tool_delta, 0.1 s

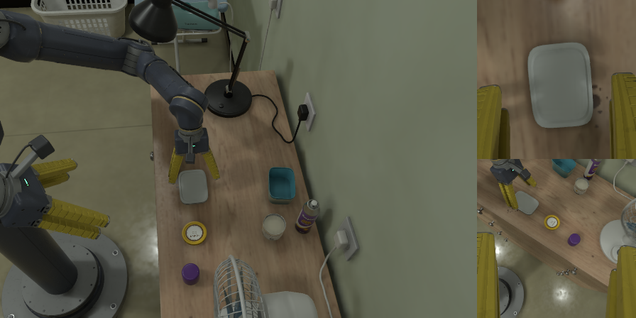R -229 674 346, 57 73 37, 59 -5 -81, 110. L -61 1044 613, 6 93 -37, -99 0 -16, 101. Camera 1093, 6 84 55, 100 -7 0

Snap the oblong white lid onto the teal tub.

R500500500 L500500500500500500499
